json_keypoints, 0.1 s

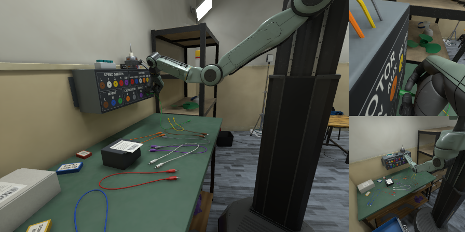R 209 -772 1023, 24 -42 -87, -96 -23 -16, 0, tips 21 42 128, 25 68 132, 8 54 76, -14 52 67. Base. Camera 868 90 1173, -69 -67 -28, -69 73 -3
{"arm": {"points": [179.9, -720.7, 1127.4, 218.8, -769.3, 1024.3, 199.6, -773.8, 1021.1], "thumb": [21.4, 42.4, 128.3], "index": [24.8, 67.9, 132.2], "middle": [8.1, 54.0, 75.7], "ring": [-13.6, 51.7, 67.3]}, "base": [0.0, 0.0, 0.000]}

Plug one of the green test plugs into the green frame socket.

{"arm": {"points": [171.7, -697.4, 1143.1, 210.5, -746.0, 1040.0, 191.3, -750.5, 1036.8], "thumb": [21.4, 41.4, 128.3], "index": [24.7, 68.4, 132.2], "middle": [8.1, 53.6, 76.1], "ring": [-13.7, 51.8, 67.2]}, "base": [0.1, 0.0, 0.000]}
